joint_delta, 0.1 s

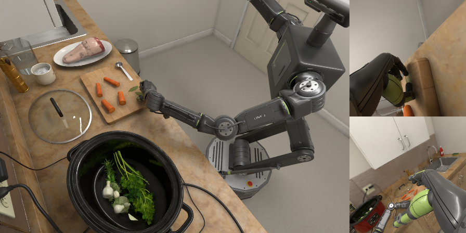R joints 107 47 -30 130 -97 91 -62, 322 -93 1409, 32 85 -41, 95 -25 21, 96, tips 15 -12 123, 21 106 124, 4 106 125, -13 107 122, -28 104 102. L joints 60 22 -41 49 96 -57 -121, 708 136 935, 74 -21 -64, 23 97 -6, 9, tips 17 -29 106, 18 -62 108, 6 -43 73, -10 -40 65, -21 -39 59. Torso joints 427. Camera 461 821 1705, 6 -61 -79, -98 -18 7

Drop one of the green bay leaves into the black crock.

L502501500502499498503491t501497499i501505498m500500497r500500497l501500498
